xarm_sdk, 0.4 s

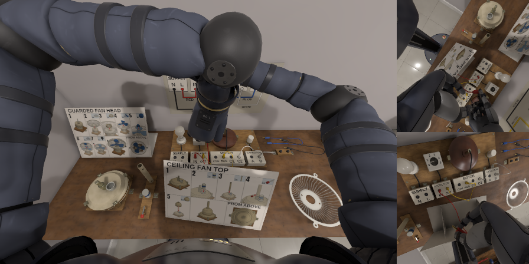R 458 -14 344, -57 53 -63, 26 -61 -75, 0, tips 18 37 124, 18 58 127, 7 45 63, -10 43 56, -22 42 51. L 388 -15 455, 76 -15 -63, 57 -33 75, 14, tips 15 -26 125, 15 -68 125, 6 -43 74, -10 -40 66, -22 -39 59. Base. Head 0 50. Camera 128 -1 714, 64 0 -77, 0 -100 0
right.set_servo_cartesian([458.1, -14.1, 343.9, -130.1, 12.3, 36.9])
right.set_gripper_position(0)
right.move_thumb(18.2, 36.9, 124.5)
right.move_index(18.0, 58.5, 126.9)
right.move_middle(6.6, 45.1, 63.0)
right.move_ring(-10.5, 43.2, 55.5)
right.move_little(-22.1, 41.6, 50.5)
left.set_servo_cartesian([388.4, -14.6, 455.1, 130.1, -9.5, 70.9])
left.set_gripper_position(128)
left.move_thumb(15.1, -26.1, 124.8)
left.move_index(14.9, -67.8, 125.4)
left.move_middle(6.5, -43.5, 74.3)
left.move_ring(-9.9, -39.9, 65.9)
left.move_little(-21.6, -39.5, 59.4)
base.move(0.0, 0.0, 0.0)
head.move(0.1, 49.9)

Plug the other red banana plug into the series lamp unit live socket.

right.set_servo_cartesian([458.0, -13.5, 344.0, -130.1, 12.3, 36.9])
right.move_thumb(19.8, 54.9, 117.5)
right.move_index(18.8, 38.5, 119.2)
right.move_middle(6.7, 44.3, 62.9)
right.move_ring(-10.3, 42.7, 55.7)
right.move_little(-21.7, 41.6, 50.5)
left.set_servo_cartesian([401.6, -17.2, 378.2, 137.5, -19.6, 66.5])
left.set_gripper_position(123)
left.move_thumb(15.3, -26.2, 124.8)
left.move_index(14.8, -67.4, 125.4)
left.move_middle(6.4, -43.7, 74.4)
left.move_ring(-10.0, -39.8, 65.9)
left.move_little(-21.3, -39.1, 58.6)
head.move(0.1, 49.8)
